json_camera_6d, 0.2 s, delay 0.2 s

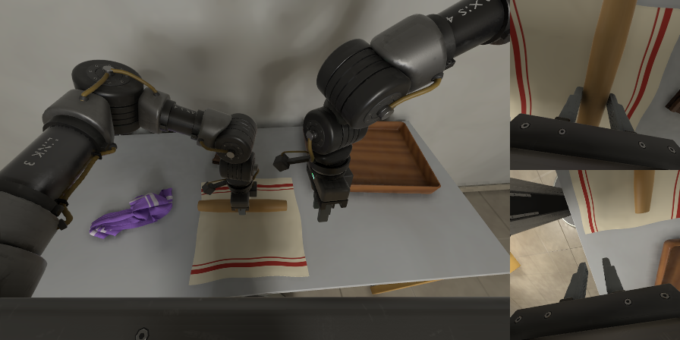R 145 89 463, 10 75 65, -4 -65 76, 26. L -40 109 658, 0 58 81, 0 -81 58, 41. Base. Head 0 54. Camera 668, 0 -59 -81
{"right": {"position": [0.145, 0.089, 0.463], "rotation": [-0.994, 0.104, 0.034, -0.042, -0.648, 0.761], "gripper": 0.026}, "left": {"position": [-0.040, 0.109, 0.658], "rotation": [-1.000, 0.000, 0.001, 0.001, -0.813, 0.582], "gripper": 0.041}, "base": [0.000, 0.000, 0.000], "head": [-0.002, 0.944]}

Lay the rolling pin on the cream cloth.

{"right": {"position": [0.166, 0.175, 0.508], "rotation": [-0.990, 0.128, 0.053, -0.031, -0.582, 0.813], "gripper": 0.026}, "left": {"position": [-0.024, 0.182, 0.632], "rotation": [-0.998, 0.047, -0.033, -0.057, -0.810, 0.584], "gripper": 0.031}, "base": [0.000, 0.000, 0.000], "head": [-0.001, 0.942]}
